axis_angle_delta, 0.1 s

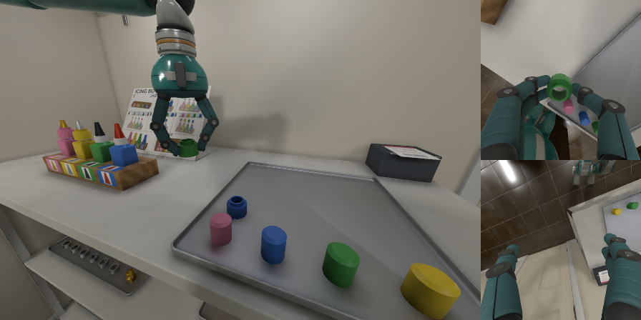R 398 -317 367, 0 0 -100, 0 100 0, 126, tips 0 -75 146, 12 74 147, -12 74 147. L 353 328 126, 1 0 -100, 85 -53 1, 30, tips 0 23 145, 12 -23 147, -12 -24 147. Base. Head 39 20. Camera 180 59 205, 73 59 -34, 63 -78 0

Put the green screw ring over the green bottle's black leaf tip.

right position: 0.0 0.0 0.0; index: 0.0 0.0 0.0; middle: 0.0 0.0 0.0
left position: -1.1 4.0 1.2; rotation: 0.01 0.01 1.00 9.0; gripper: 1.5; thumb: 0.0 -1.6 -0.6; index: 0.0 1.3 -0.4; middle: 0.0 1.3 -0.4
base: 0.0 0.0 0.0
